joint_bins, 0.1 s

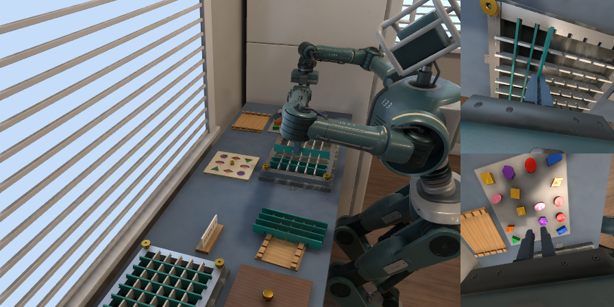R joints 94 70 -82 102 -86 101 -57, 432 -369 140, 0 0 -100, -100 0 0, 14. L joints 100 15 -98 102 100 -83 87, 389 -7 89, -1 0 -100, 2 -100 0, 3. Torso joints 284. Base. Camera 212 1241 799, 28 -81 -51, -95 -32 -1

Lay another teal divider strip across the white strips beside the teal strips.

128 128 128 128 128 128 128 33 127 127 128 127 127 128 128 0 128 128 128 128
